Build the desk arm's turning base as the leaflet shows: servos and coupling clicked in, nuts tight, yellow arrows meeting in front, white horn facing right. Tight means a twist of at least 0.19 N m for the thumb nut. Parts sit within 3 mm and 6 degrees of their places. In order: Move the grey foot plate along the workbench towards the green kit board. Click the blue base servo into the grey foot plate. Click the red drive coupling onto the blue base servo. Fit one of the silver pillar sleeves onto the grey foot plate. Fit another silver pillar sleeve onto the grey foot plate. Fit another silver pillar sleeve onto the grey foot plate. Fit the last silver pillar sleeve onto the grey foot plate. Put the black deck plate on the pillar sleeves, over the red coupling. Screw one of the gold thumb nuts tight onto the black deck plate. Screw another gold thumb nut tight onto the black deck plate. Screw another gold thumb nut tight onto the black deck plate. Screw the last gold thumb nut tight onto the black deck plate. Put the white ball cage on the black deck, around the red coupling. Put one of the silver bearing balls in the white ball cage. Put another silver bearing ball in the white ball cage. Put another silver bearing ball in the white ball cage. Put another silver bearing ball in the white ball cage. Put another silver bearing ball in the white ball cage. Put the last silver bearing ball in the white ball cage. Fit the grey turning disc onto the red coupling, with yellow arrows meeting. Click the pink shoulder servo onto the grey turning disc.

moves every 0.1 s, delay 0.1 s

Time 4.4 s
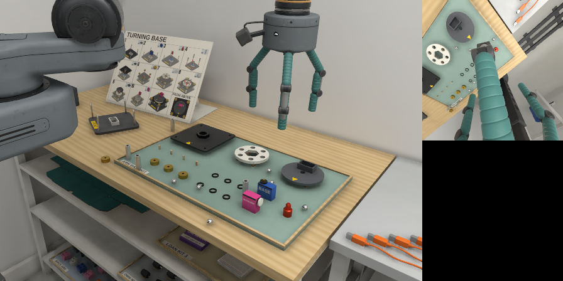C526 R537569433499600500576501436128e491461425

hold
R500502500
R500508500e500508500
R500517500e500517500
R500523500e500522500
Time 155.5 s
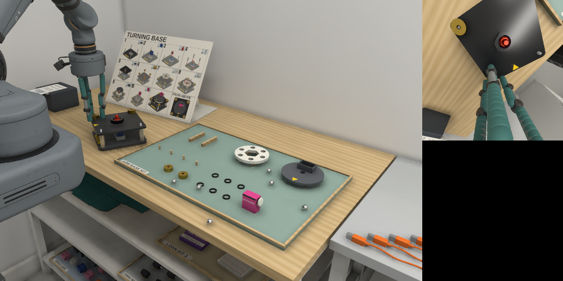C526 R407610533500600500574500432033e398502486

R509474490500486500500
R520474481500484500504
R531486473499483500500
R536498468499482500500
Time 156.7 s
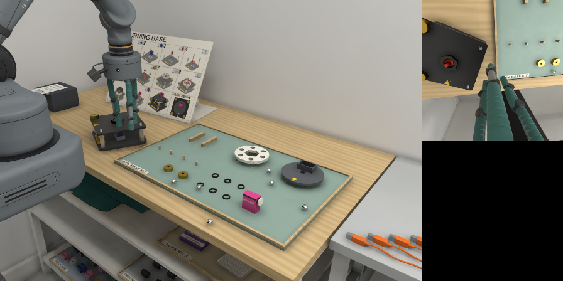C526 R445604499499600501600501504037e420489467

R538507466499482500500
R537506466499482500500
R536507466499482499500
R534510468499482499500
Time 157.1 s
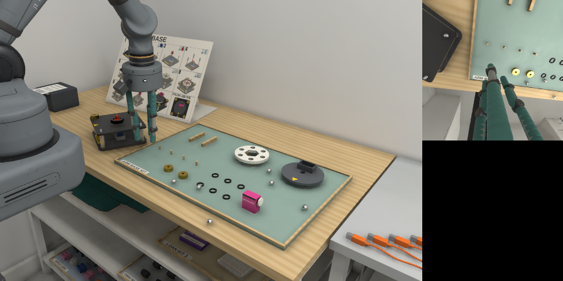C526 R461607484499600501595500532037e432489462

R528515474499481500500
R522518481499482500500
R513516489500487499500
R505513495500492499500
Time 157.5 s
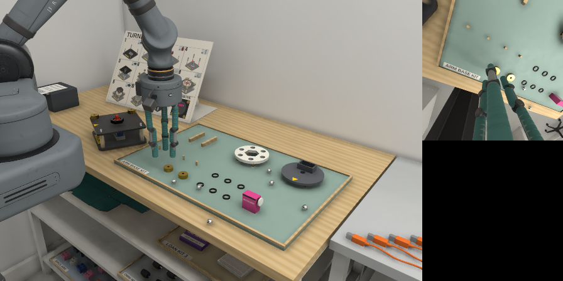C526 R472614474499600500583501555037e443493460

R500507498
hold
R500500500
hold
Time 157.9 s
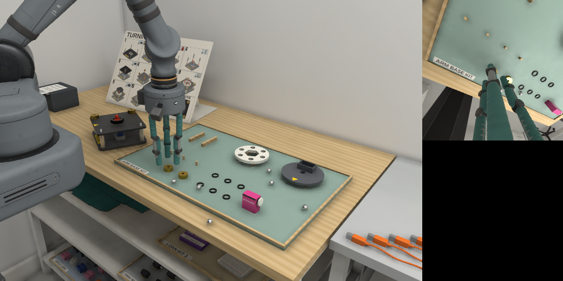C526 R472616473500600500581500559037e444494460

R500501500
R500508501
R500515501
R500516501
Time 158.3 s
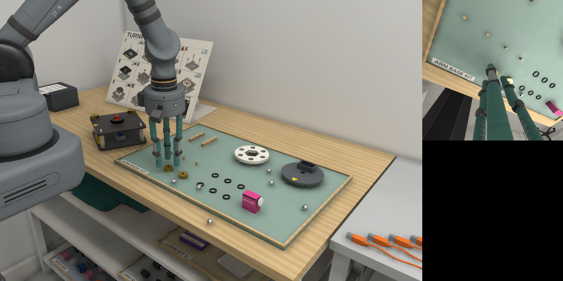C526 R472620474500600500581500559037e446496461

R500512501
R500506500
hold
hold
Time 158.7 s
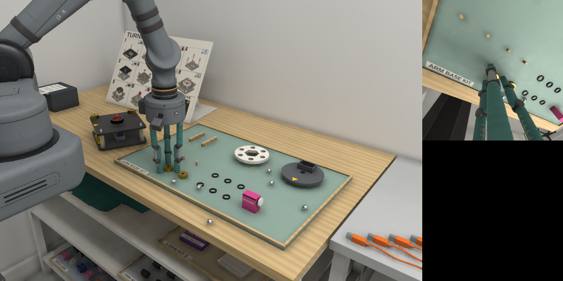C526 R473623474500600500581500559037e447498462

R500500500500499500463
hold
R500500500500500500500
hold
hold
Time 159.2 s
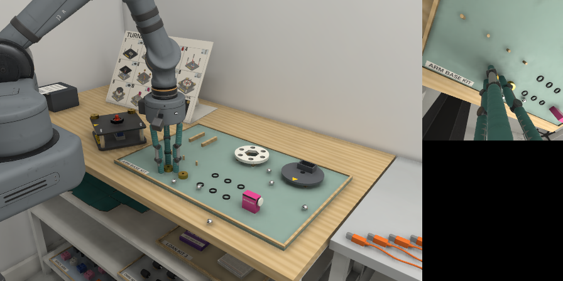C526 R473623474500600500580500559025e447498462

hold
hold
hold
R499498500500499500500
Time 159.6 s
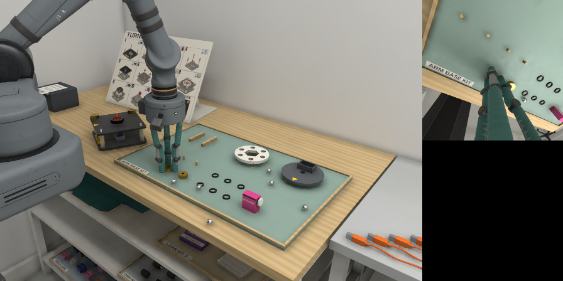C526 R473623474500600500580500559023e447498462

R497490501500495500500
R493481504500490500500e483488497
R482475511500486500500
R470473519500484500500
